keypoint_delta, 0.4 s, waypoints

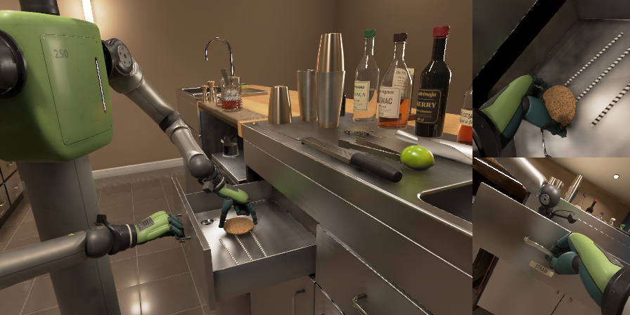R -191 463 787, 51 73 46, 67 -67 32, 0, tips 15 55 119, 22 57 125, 5 40 120, -11 44 119, -27 51 109. L -19 503 907, 0 100 1, -100 1 -10, 67, tips 14 11 123, 15 -99 125, 6 -44 71, -10 -40 63, -22 -40 57. Camera 528, -2 30 95, 100 6 0

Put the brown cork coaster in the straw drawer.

R500499499497503500504497502t507527481i498478489m500500501r500500500l497497500 L500509499515501502485501499t500496501i500505501m500500500r500500500l500500500
